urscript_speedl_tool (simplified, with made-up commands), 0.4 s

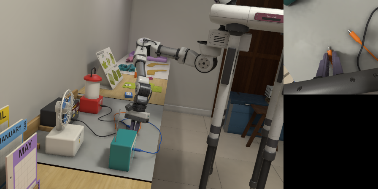R 19 573 1235, -12 97 -23, -91 -1 41, 10. Base. Camera 1367, 3 28 96, 99 -11 0

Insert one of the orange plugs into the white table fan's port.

speedl(in_tool([0.062, 0.019, -0.087, -0.06, 0.00, 0.21]), a=5)
rq_move(255)
set_base([0.000, 0.000, 0.000])
